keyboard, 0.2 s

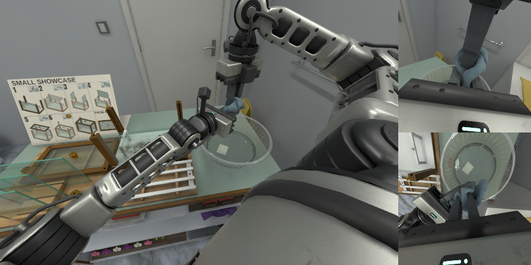R 102 221 367, 0 100 -1, 89 1 46, 13. L 112 257 379, 70 12 70, 70 0 -71, 16. Base. Head -40 44. Camera 507, 0 69 72, 100 0 0

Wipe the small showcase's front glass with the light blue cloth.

R> r1 e23 x6 L> x7
